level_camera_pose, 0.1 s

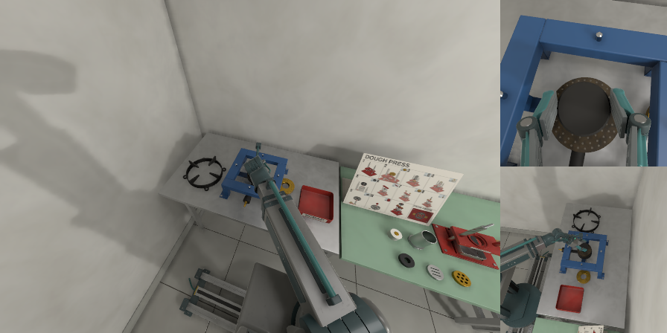R 37 671 593, 7 71 70, 99 0 -11, 56. Base. Camera 837, 0 76 65, 100 0 0
R509668398507571570599500489056 B500500500

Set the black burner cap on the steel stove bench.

R508667400508571570599500489047
